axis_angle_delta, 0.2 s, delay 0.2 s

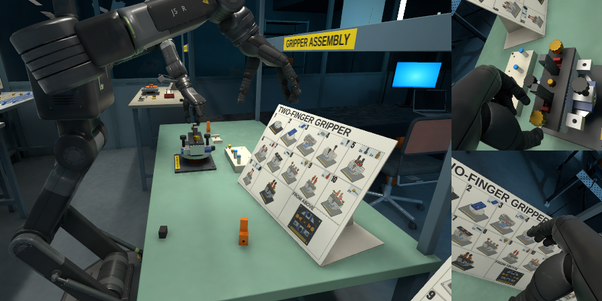R 510 -419 330, 0 0 -100, 100 0 0, 96, tips 15 -12 123, 21 106 124, 4 106 125, -13 107 122, -28 104 102. L 379 65 159, -2 1 -100, -65 76 2, 22, tips 15 -21 124, 15 -73 126, 7 -43 71, -10 -41 62, -21 -40 56. Base. Camera 296 -995 429, 19 92 -35, 98 -20 0

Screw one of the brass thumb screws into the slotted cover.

right position: 0.0 0.0 0.0; thumb: 0.0 0.0 0.0
left position: 0.2 0.1 3.8; rotation: 0.00 -0.01 -1.00 25.6; gripper: 4.2; thumb: 0.0 1.4 0.0; index: 0.0 -1.3 0.0; middle: 0.0 0.0 0.3; ring: 0.0 0.0 0.2; little: 0.0 0.0 0.2
base: 0.0 0.0 0.0
